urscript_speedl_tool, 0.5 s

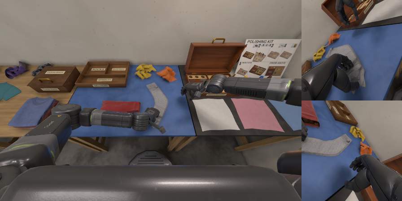R 241 539 414, 0 100 0, -57 0 82, 44, tips 15 17 125, 21 77 126, 4 76 125, -13 77 122, -27 78 109. L 21 607 275, 2 100 4, -47 5 -88, 51, tips 15 -13 125, 21 -80 125, 4 -79 126, -12 -80 122, -28 -81 109. Base. Head 0 54. Camera 623, 0 82 58, 100 0 0

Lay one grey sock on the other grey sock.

speedl(in_tool([0.001, 0.000, 0.000, 0.00, 0.00, 0.00]), a=5) # right
rq_move(139) # right
set_thumb([0.000, 0.000, 0.000]) # right
set_index([0.000, 0.000, 0.000]) # right
set_middle([0.000, 0.000, 0.000]) # right
set_ring([0.000, 0.000, 0.000]) # right
set_little([0.000, 0.000, 0.000]) # right
speedl(in_tool([-0.001, -0.014, -0.001, 0.00, 0.00, 0.00]), a=5) # left
rq_move(163) # left
set_thumb([-0.001, -0.006, 0.000]) # left
set_index([0.000, 0.015, 0.000]) # left
set_middle([0.000, 0.013, 0.000]) # left
set_ring([0.000, 0.014, 0.000]) # left
set_little([0.000, 0.015, 0.000]) # left
set_base([0.000, 0.000, 0.000])
set_head([0.00, 0.00])
